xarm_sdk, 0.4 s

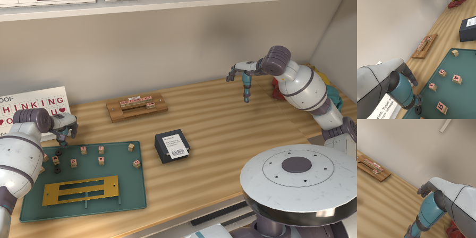R 720 -282 246, 0 0 -100, 100 0 0, 119, tips 21 -14 152, 30 130 154, 6 130 155. L 776 437 93, 2 0 -100, -78 63 -2, 16, tips 21 -33 153, 23 -84 155, 9 -54 93. Base. Camera -13 418 1018, 60 -35 -72, -39 -91 12
right.set_servo_cartesian([720.0, -282.2, 245.6, 180.0, -0.1, 90.0])
right.set_gripper_position(850)
right.move_thumb(21.3, -13.6, 151.9)
right.move_index(30.0, 129.6, 153.6)
right.move_middle(5.7, 130.3, 154.5)
left.set_servo_cartesian([776.3, 437.2, 92.9, -179.0, 0.5, -128.9])
left.set_gripper_position(113)
left.move_thumb(20.9, -32.7, 153.3)
left.move_index(23.1, -83.7, 154.8)
left.move_middle(8.8, -54.1, 92.6)
base.move(0.0, 0.0, 0.0)

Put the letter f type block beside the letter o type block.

right.set_servo_cartesian([719.9, -282.2, 245.5, 180.0, 0.0, 90.0])
left.set_servo_cartesian([734.9, 547.0, 90.0, -180.1, 0.1, -141.0])
left.set_gripper_position(110)
left.move_thumb(21.2, -33.4, 153.2)
left.move_middle(8.8, -54.1, 92.8)
base.move(-0.1, 0.1, 0.0)
